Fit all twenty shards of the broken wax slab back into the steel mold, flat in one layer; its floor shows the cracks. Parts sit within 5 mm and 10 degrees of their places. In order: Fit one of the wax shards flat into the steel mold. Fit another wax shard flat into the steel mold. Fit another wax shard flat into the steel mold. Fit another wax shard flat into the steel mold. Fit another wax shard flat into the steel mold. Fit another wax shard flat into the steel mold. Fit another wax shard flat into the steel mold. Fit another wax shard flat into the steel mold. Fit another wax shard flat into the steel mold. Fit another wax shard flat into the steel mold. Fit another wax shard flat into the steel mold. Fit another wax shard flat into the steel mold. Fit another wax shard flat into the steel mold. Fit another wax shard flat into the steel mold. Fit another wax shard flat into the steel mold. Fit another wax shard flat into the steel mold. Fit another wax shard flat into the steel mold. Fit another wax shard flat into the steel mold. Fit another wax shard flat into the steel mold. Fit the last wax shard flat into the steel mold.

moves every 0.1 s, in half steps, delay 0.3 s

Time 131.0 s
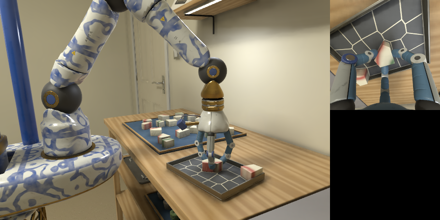C511 R531572404500600500533500594035t500474646i522512646m478512646e470455413

Rt500499500i501500500m499500500
Rt500499500i501501500m499501500
Rt500498500i502501500m498501500
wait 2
R500496500i501501500
R500488500t500499500i501501500
R500470500
R498456500
R498466500m499501500
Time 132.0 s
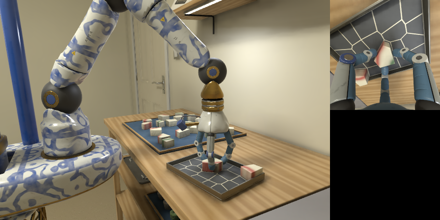C511 R531572404500600500534500594041t500471646i525513646m475514646e470455413

R500486500
hold
hold
R491498521500494500500t500499500i502501500m499501500
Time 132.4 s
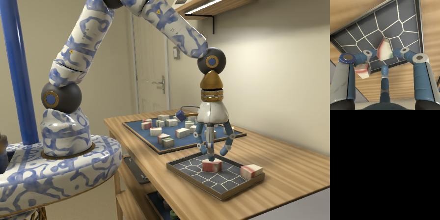C511 R530565404501600500533500594042t500470646i525514646m475514646e467452413

R481496545500488500500
R467492576500482500500
R458490600500478502500
R451488615500474502500
